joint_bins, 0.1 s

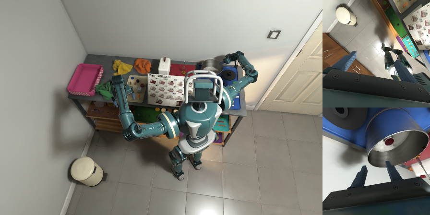R joints 85 84 -100 62 -51 50 125, 486 -627 178, 59 19 -78, -30 96 1, 54. L joints 15 135 9 99 139 -104 13, 294 393 518, 0 0 -100, 0 -100 0, 110. Torso joints 493. Base. Camera -458 485 1578, 48 -22 -85, -48 -88 -4

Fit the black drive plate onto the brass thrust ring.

121 131 126 122 139 124 119 124 128 128 128 128 128 128 128 255 128 128 128 128
